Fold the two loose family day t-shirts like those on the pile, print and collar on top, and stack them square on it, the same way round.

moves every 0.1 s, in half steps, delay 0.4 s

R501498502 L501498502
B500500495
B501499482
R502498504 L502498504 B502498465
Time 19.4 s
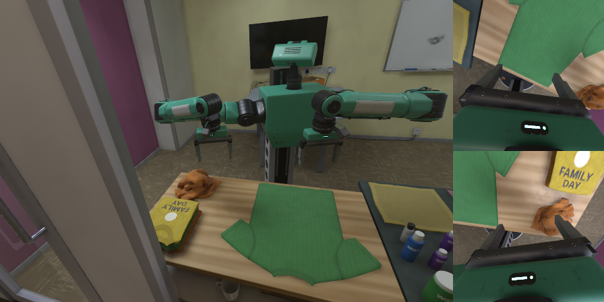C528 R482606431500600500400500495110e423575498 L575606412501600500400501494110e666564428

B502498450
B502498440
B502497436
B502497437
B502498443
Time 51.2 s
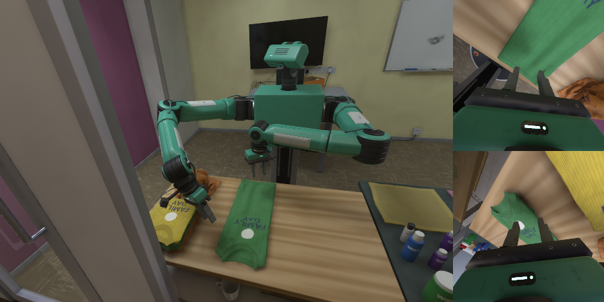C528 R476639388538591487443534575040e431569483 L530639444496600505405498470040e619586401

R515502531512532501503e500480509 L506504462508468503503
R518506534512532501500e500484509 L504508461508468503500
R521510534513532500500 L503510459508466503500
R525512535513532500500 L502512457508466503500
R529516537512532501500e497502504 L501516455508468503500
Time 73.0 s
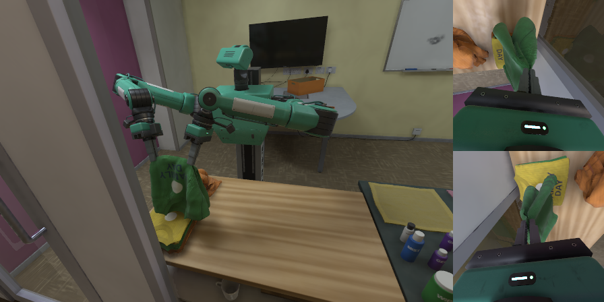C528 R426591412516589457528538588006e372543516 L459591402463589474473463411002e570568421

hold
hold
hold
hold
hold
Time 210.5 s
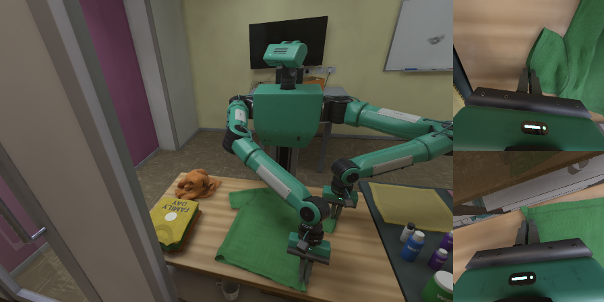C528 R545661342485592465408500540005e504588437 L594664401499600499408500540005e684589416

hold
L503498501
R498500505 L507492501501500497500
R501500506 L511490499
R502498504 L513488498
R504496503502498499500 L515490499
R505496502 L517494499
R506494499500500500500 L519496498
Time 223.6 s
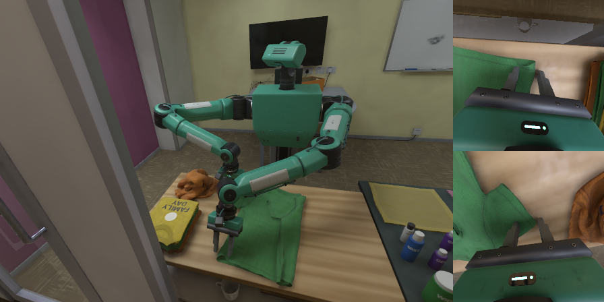C528 R496661443500600500408500540041e424577492 L486662368486593465408501540041e582596415

R503502501500500500492 L504502500500500500493
R506500499 L506500499
R508498498500500500490 L508500498500500500487
R508500498 L508500498
R508502498500500500494 L510500498500500500493
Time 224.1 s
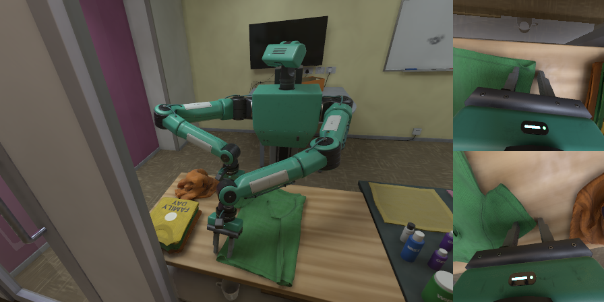C528 R496662443500600500408500540036e424578492 L485663368486593465408501540040e582597415

R508502498 L510502498
R508502498500500500493 L510502498500500500494
R508502498 L510502498
R508502498500500500494 L510502498500500500493
R508502498500500500494 L510504498500500500493
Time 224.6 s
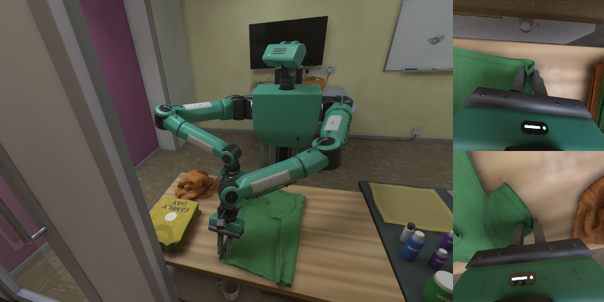C528 R498663442500600500408500540020e425578490 L487663367486593465408501540019e583596414

R508504498501500502495 L510504498
R510502498 L510504498
R508502498500500500500 L509504496
hold
L506502499
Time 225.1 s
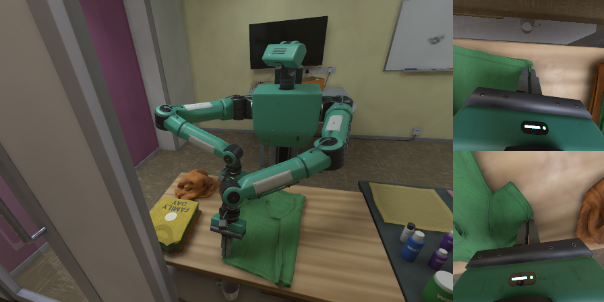C528 R500663442500600500408500540003e426578488 L488663366486593465408501540004e585596413

R503504501
hold
hold
R506486499 L506496499
R512470497 L510488498
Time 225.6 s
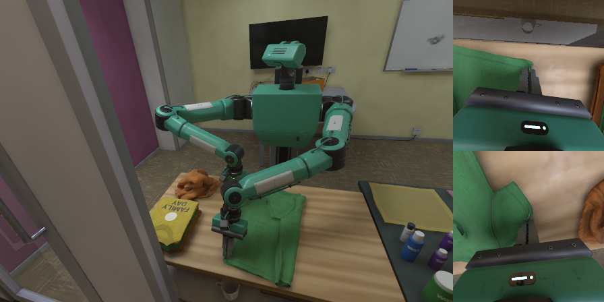C528 R500663441500600500408500540003e426578487 L489663366486593465408501540004e585596413

R515460495 L512482497501500502500
R518460496 L511478499
R520462495 L511480499
R521466492 L511484499
R522472490 L511486499
R524476491 L513486498501498502500
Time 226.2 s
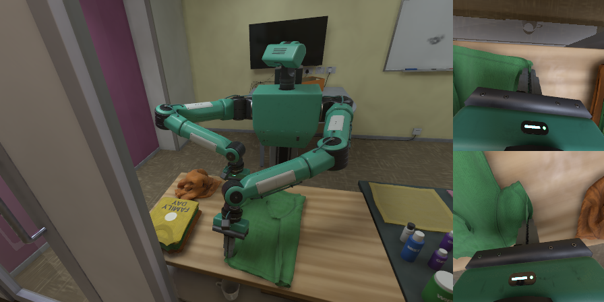C528 R503657440500600500408500540003e427575486 L491661365485593466408500540004e588594411

R527478492498500501500 L512486497502500504500
R530478488495502503500e521482475 L513486498503504507500
R535480486493500503500e524480471 L514488498503504507500
R540482486493500503500 L517490494503502507500
R541484485493500503500 L515490495502504508500
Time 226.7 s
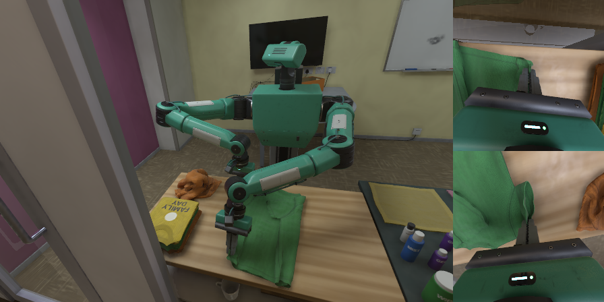C528 R508649438500600500408500540003e431571482 L493657364485593466408499539004e591593410

R543484484492500502500 L515490495502504510500
R545486483492500502500 L516490497504504509500
R545488483493500503500 L516492497503504507500
R544492481495500503500 L517494494503502507500
R542494482495500503500e539490466 L515496495504504509500
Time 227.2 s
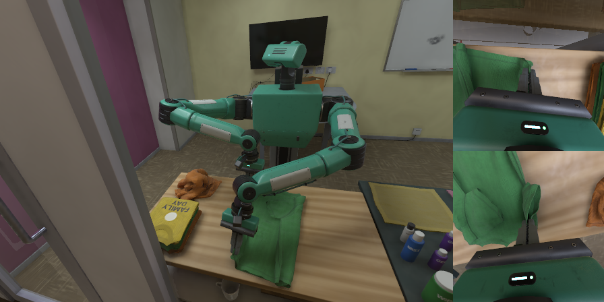C528 R518644434497600493408500540003e439567473 L496654363477592469410492543004e599593407

R540498486495500504500 L515498495504504509500
R540500486495500504500 L516498497503504512500
R540504486498502505500 L516500497503504512500
R540508486498502505500 L514502496505504511500
R539510484498500505500 L514502496505506511500
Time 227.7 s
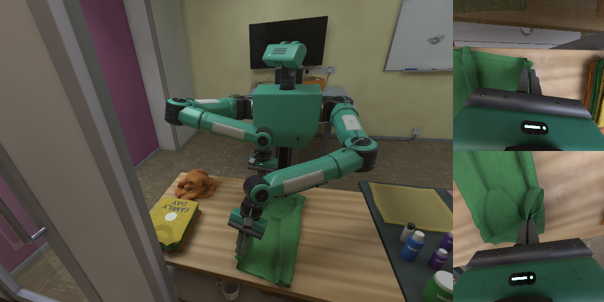C528 R529642428494599488408499540003e450564463 L500653361469591474412483545004e607594404

R539512484498500505500 L515502495503506512500
R540512486498500505500 L515504495505504511500
R538514487498500505500 L514504496505504511500
R536516487498502505500 L513504498503506512500
R533516486498502505500 L514504498503506512500
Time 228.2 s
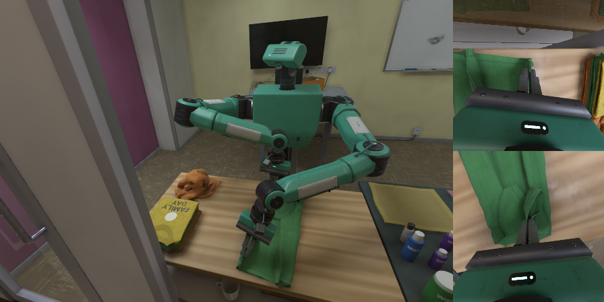C528 R540644424489598486409496541003e462564454 L504654360458589479417472548004e616598403

R532518487498500505500 L514506496505504511500
R532522489498500505500e545508479 L512508497506506513500
R531526490498500505500 L512510497507506514500
R530530488498502505500 L512510497507506514500
R528534489498502505500 L512514497507506514500
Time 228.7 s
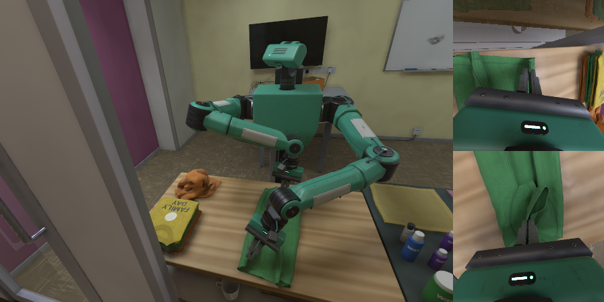C528 R550649419484597485410491542003e475567447 L508656358448584485423462550004e623603402

R525532493498500505500 L510512498504506514500
R515520495 L504506500502504508500
R504506500 L502500504
hold
hold
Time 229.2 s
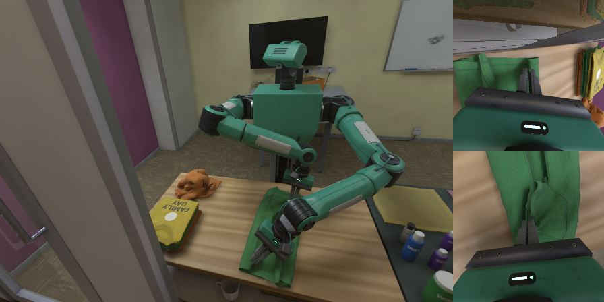C528 R558657416478596484411487543003e487571442 L511659357437577494431448551004e629611404

hold
hold
R499498503
R497498504 L499498503
hold
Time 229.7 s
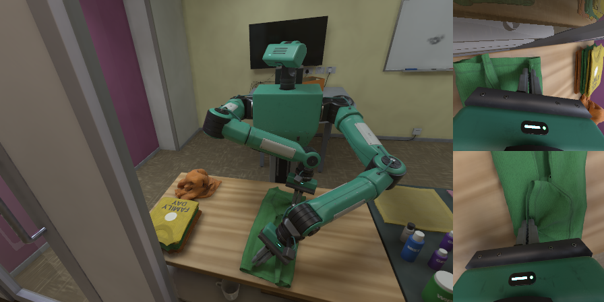C528 R559659415478596483410486542003e488572442 L511660357435576495433447552004e629612404

hold
L499498503
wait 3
R503498501500502500500 L495498503
R506498499500502500510 L489500505500500500507
R506498499500500500507 L492498506
R503498501500500500507 L499496503500500500515
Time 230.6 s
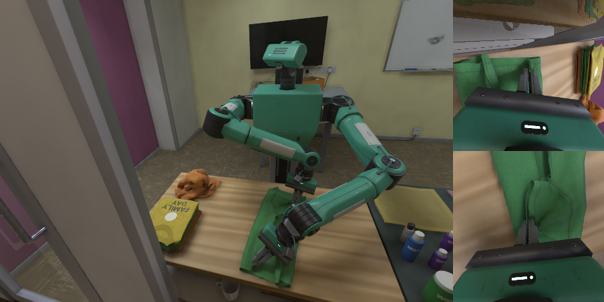C528 R559659416478596483410486542003e487572442 L511660357435576495433447552004e629612404

R503496501 L503492501
R503494501500500500513 L504490500
R510482498502500499500 L513484498498498496500
R515470495504500498503 L522476496497496493504
R518462496504500498500 L535470495496496491500
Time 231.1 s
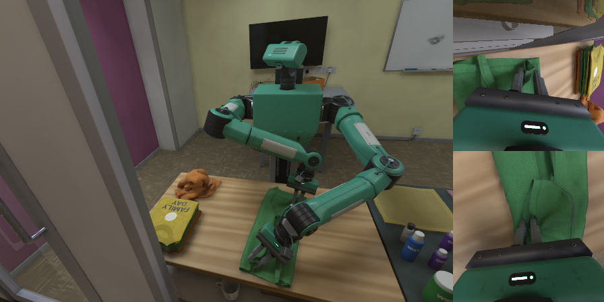C528 R560659415477596484411486543020e489572441 L510660357435576495433447552022e628612404

R516458497503500496504 L542466491498494490504
R504460500500510491500 L548464493506486490500
R490464507499520485504 L550464498515476491504
R478470519499524483500 L558464506520472491500
R471470527499524483504 L565462511521472492504
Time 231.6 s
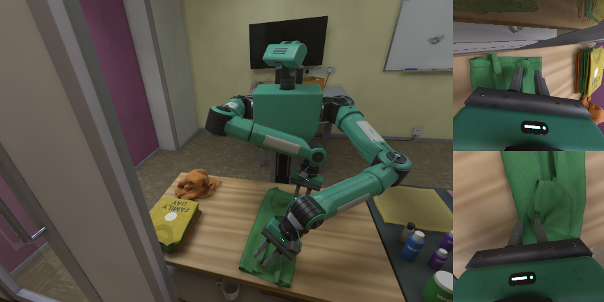C528 R564651414479597487411487543030e490569441 L517653355440580491428452551030e634606403

R464470532499526483500 L573460519521472492500
R462472536498526481504 L576460524521472492504
R456476538498524481500 L574464529520472491500
R456476538499524483504 L571466533520472491504
R458480538500524482500e432496543 L566472537521472492500
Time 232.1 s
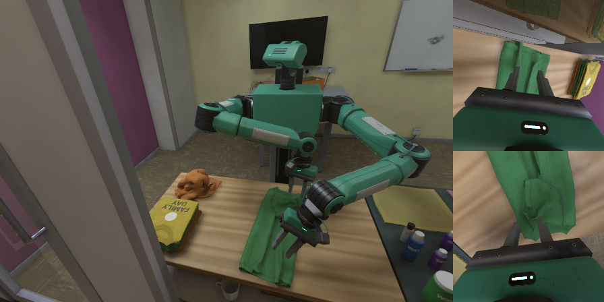C528 R558643418492599488421500561038e476566447 L535644356449586491415452522038e647598402

R462484536500524482504e435500544 L559476541521472492504
R466488531499524483500 L547482544521472492500
R473492526499526485500 L533486546521474492500
R480496523503528488500 L523494549518474491500e518482505
R485498520506528490500 L519498549516472492500
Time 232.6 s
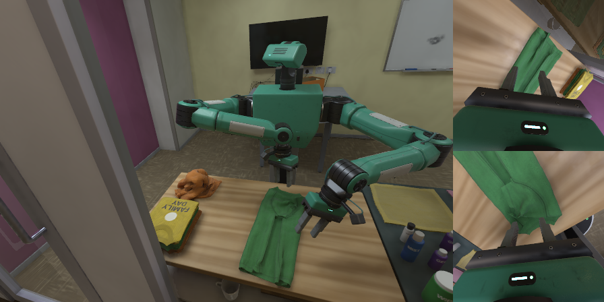C528 R547637428506599487438514578050e456565458 L554636365458591495410458489050e662592406

R486500518507530492500 L516500552515472495500
R486500518507530492503 L517500554514474496503
R488502517507530492500 L518502556513474494500
R488502517506530493500 L517504559514474493500
R487504515506530493500 L517504560514474493500
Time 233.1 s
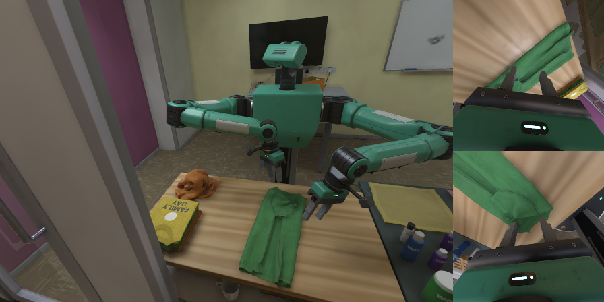C528 R542636434514598487463517591050e446568465 L560634378464593500415467459050e669588408

R489506514507530492500 L518506562514474496500
R490506516507530492500 L516508563514474496500
R492508515507530492500e484508514 L519510564513472494500
R493510512507530492500e488506512 L520514566514472493500
R494512512507530492503 L519516568515474495503
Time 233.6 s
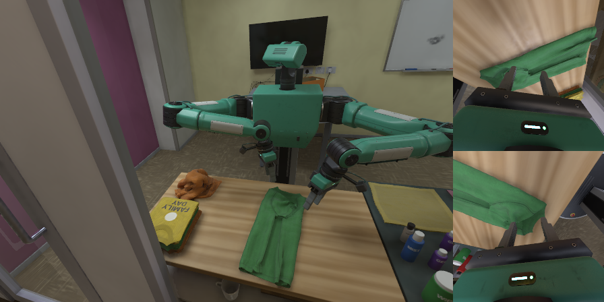C528 R538638438519598489495512599053e440570470 L566636395469595503428479434053e674587410

R494514512507530492500 L520520570514474496500
R495516509507530492500 L521522572513474494500e514504507
R497520508507530492500 L522526574514474493500e513504505
R499522507506528495500 L519526568513474494500
R500512504503518496500 L512518543507484497500
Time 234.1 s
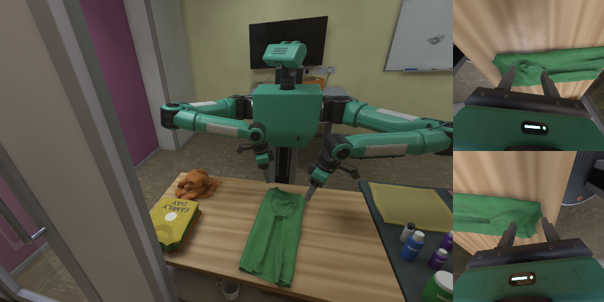C528 R536641441523597489522506597056e437573474 L571640412472596507445491417056e679588413

L505504515
hold
hold
hold
hold
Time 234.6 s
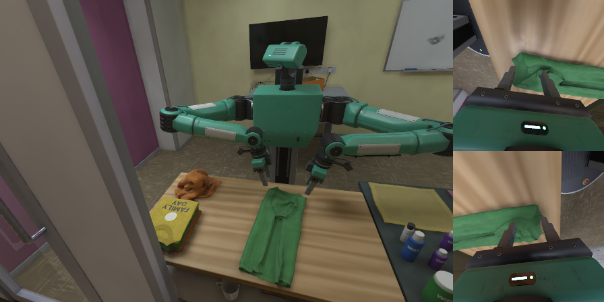C528 R536645442525596489541500591056e435577475 L575645425475596511460500408056e682590414

R505516506 L497516508501500502500
R511534508499500498497 L495534513
R513542509500500496500 L494542516501500502500
R513542509e504522489 L494542516502500504500
R513540509499498498500 L494542516
R513536509496498497500 L498538514501500502500
R508522507 L498524510
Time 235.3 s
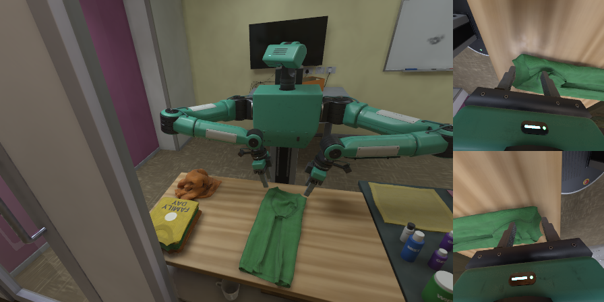C528 R537650443526596489540500592053e436581474 L574650426474596511460500408056e681593414

hold
hold
hold
R500500500
R500502500 L499502503
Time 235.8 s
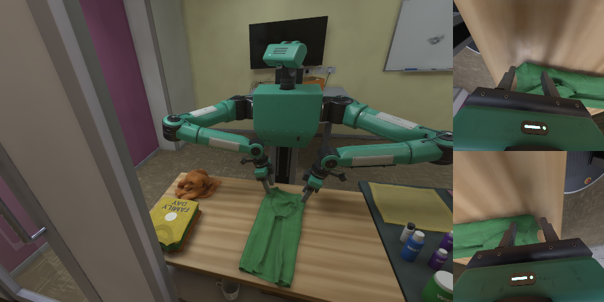C528 R540659444528595488539500592053e437586471 L573659429472595513460500408056e681598414

R501504502 L499504503
R501504502 L499504503
R503504501 L498502501
L496502502
R501502502 L499504503
R501504502 L499504503
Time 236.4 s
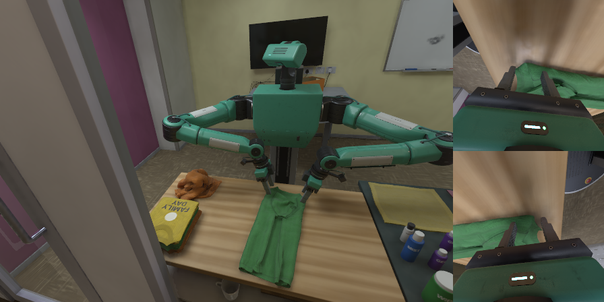C528 R540660444528595488539500592053e437586471 L573660430472595513460500408056e680598414

R501504502 L499504503
R503504501 L499504503
R503504501 L499504503
L499504503
R500502500500500500493 L498502501500500500493
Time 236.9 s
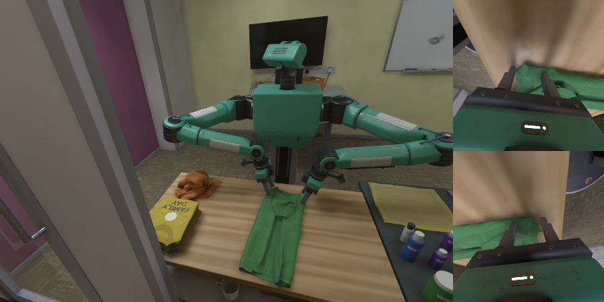C528 R541661444528595488539500592053e437587471 L572661430472595512460500408056e680599414

R499502498 L497500499
R498500496500500500493 L496500497500500500491
R497500495 L497500495
R497500495500500500494 L497498495500500500493
R497502495 L497498495
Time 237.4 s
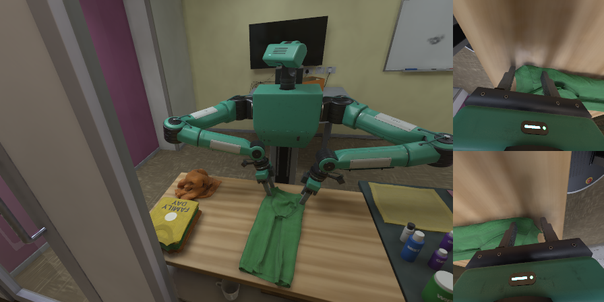C528 R541662444528595488539500592046e438588470 L572662430472595512460500408049e679600414

R497502495500500500493 L496500495500500500492
R497502495 L496502495
R498502496502500499494 L496504495500500500493
R497504495 L496504495
R497504495500500500493 L496504495500500500493
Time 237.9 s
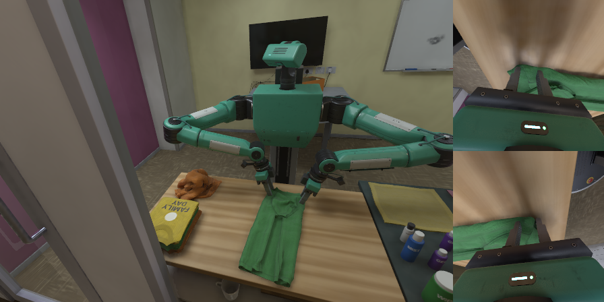C528 R540662442528595488539500592026e438588471 L571662428472595512460500408027e679600413

R496504495 L497504495
R496504495500500500493 L497502495500500500493
R497504493500500500493 L497504493500500500493
R497504495 L496504495
R497504495 L497504495
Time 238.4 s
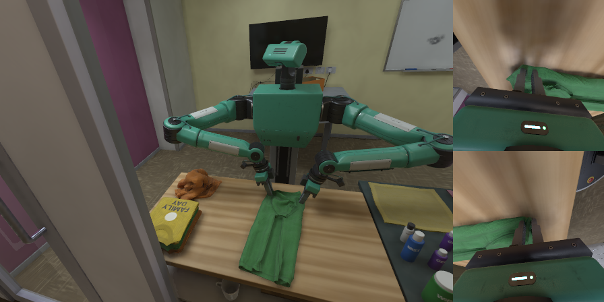C528 R540662440529595488539500592014e437588471 L570663426472595513460500408013e678600413

R496504495 L497504495
hold
hold
hold
hold
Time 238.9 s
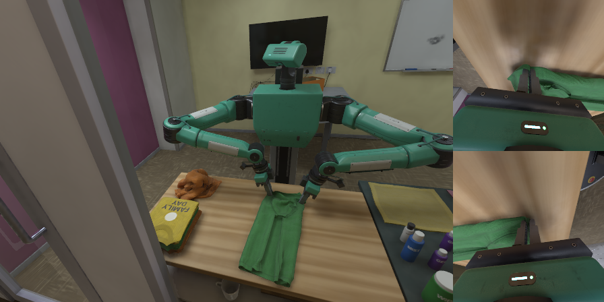C528 R539662439529595488539500592006e437588471 L569663425471595513460500408004e677600413

hold
R502500508501502502500 L503498507
R505498515 L508496516
R508494523 L510494522
R511492528 L512492525
R514494533498502501490 L514490533
R515494537 L515492537499500498495
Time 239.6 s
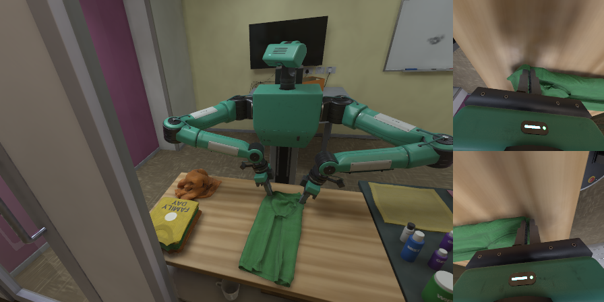C528 R539662440528595488540500592006e437588471 L570662426472595513460500408003e678600413

R514494535 L514494535
R511492528 L511494528
R505484515 L505486515
R500474500 L500474500
R496464491e495466504 L496462491
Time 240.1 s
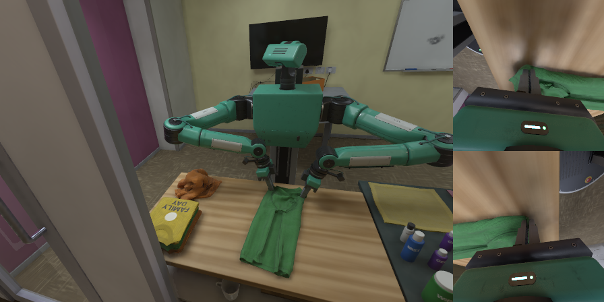C528 R543660448528595487541500591005e439588470 L574661434472595512460500408002e681600414

R493456486e493462508 L491454486
R492454484 L491452485
R491458482 L492458484
R491462480 L491462480
R491468480 L491468480
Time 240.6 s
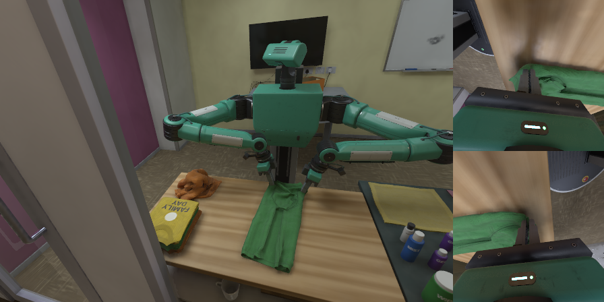C528 R543652448528595487541500591004e438582470 L573653433472595512460500408002e681595414

R490472478 L490472478
R489474476 L490474478e493484494
R489474476e498496505 L489474476e491482495
R488476475e498488505 L488474475
R487480473 L487478473
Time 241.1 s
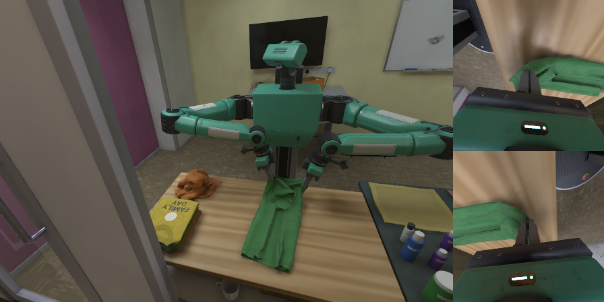C528 R540643442528595487541500591004e437577473 L571643428472595512460500408002e679591413

R486482471 L487480473
R486482471 L488482470
R488484470 L488486470
R488488470 L486488471
R486490471 L485490469498500501500
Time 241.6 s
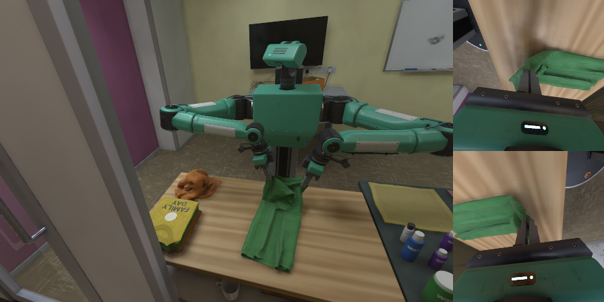C528 R537637434528595488541500591004e436574474 L568637420472595512460500408002e676588411

R485492469 L485492469
R485492467 L485492469
R485492467 L485492467
R484494466 L486492465
R485496463e507500492 L486494465
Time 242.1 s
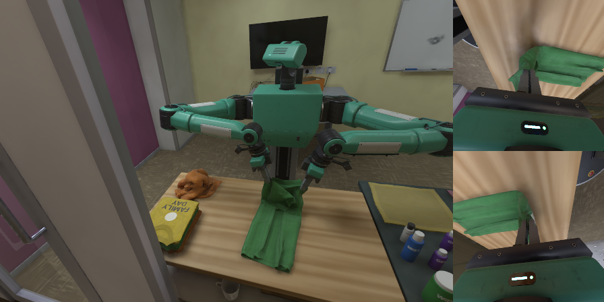C528 R533634425528595488541500591004e436574474 L564634411472595512460500408002e672587409

R486496467e507498492 L485496467
R491496482 L491496480
L497498495
hold
R501498502
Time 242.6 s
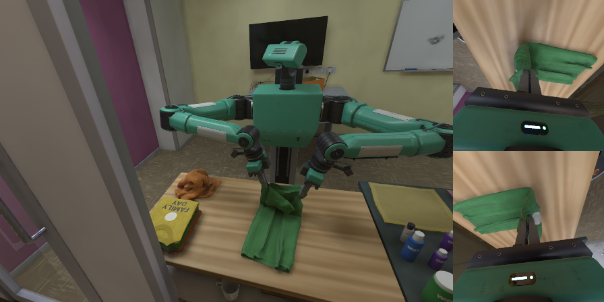C528 R529633415528595488541500591004e437574473 L560633401472595512460500408002e667587407

hold
hold
hold
hold
hold
